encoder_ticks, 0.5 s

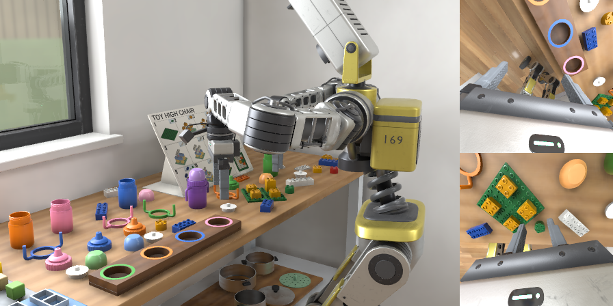R joints 86 69 -93 131 -95 86 61, 325 -246 89, 0 0 -100, 3 -100 0, 43. L joints 124 78 -114 132 -79 92 -97, 311 291 172, 0 0 -100, 50 -87 0, 110. Torso joints 375. Base. Camera -157 1414 545, 36 -90 -23, -93 -37 0
3029,2833,991,3544,964,3027,2740,43,3457,2930,748,3551,1152,3096,948,110,375,0,0,2048

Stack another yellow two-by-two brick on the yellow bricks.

3003,3075,1007,3497,975,3003,2270,43,3457,2930,748,3551,1152,3095,948,110,375,0,0,2048
